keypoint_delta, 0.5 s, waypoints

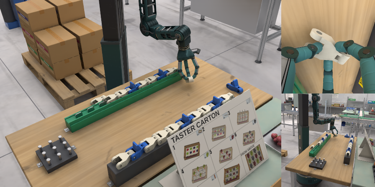R 232 851 1297, 18 87 -46, -2 -47 -88, 27, tips 0 -20 153, 20 11 153, -19 11 152. Base. Camera 921, -2 59 81, 100 4 0

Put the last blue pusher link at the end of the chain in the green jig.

R434503441513482468535488504t500513494i484490492m514493493 B500500500
